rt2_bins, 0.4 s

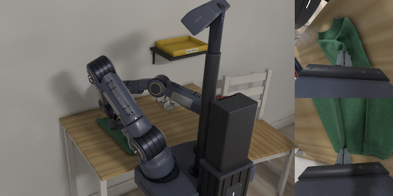R 637 70 24, 22 -37 -91, 8 93 -36, 2. L 381 122 35, -23 -38 -90, 47 76 -44, 2. Base. Camera -840 767 985, 75 -46 -47, -52 -86 2

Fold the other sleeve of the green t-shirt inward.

0 128 128 131 141 127 131 212 129 127 128 144 119 128 214 128 128 128
